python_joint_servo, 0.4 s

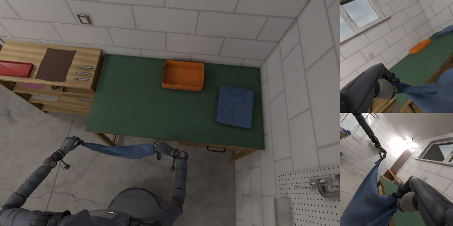R joints 14 23 -5 67 103 -73 -95, 523 -183 912, 22 60 -77, 26 72 64, 0, tips 10 47 122, 21 46 124, 3 52 128, -13 47 122, -27 49 110. L joints -4 63 -22 103 -92 6 152, 519 320 983, 44 -27 -86, -80 31 -51, 0, tips 16 -43 123, 22 -54 127, 4 -47 125, -13 -47 121, -27 -49 110. Torso joints 851. Base. Camera 237 -303 2361, 36 2 -93, 7 -100 0
right.servo_j([0.248, 0.399, -0.094, 1.177, 1.789, -1.268, -1.662])
right.gripper.move(0.000)
right.move_thumb(0.010, 0.047, 0.122)
right.move_index(0.021, 0.046, 0.124)
right.move_middle(0.003, 0.052, 0.128)
right.move_ring(-0.013, 0.047, 0.122)
right.move_little(-0.027, 0.049, 0.110)
left.servo_j([-0.065, 1.106, -0.390, 1.797, -1.602, 0.110, 2.658])
left.gripper.move(0.000)
left.move_thumb(0.016, -0.043, 0.123)
left.move_index(0.022, -0.054, 0.127)
left.move_middle(0.004, -0.047, 0.125)
left.move_ring(-0.013, -0.047, 0.121)
left.move_little(-0.027, -0.049, 0.110)
torso.move(0.851)
base.move(0.000, 0.000, 0.000)

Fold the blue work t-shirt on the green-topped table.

right.servo_j([0.246, 0.400, -0.093, 1.180, 1.789, -1.267, -1.661])
right.move_thumb(0.021, 0.082, 0.098)
right.move_index(0.017, 0.023, 0.111)
right.move_middle(0.006, 0.034, 0.118)
left.servo_j([-0.154, 1.059, -0.309, 1.808, -1.434, 0.023, 2.652])
left.move_thumb(0.022, -0.083, 0.097)
left.move_index(0.018, -0.023, 0.111)
left.move_middle(0.006, -0.034, 0.117)
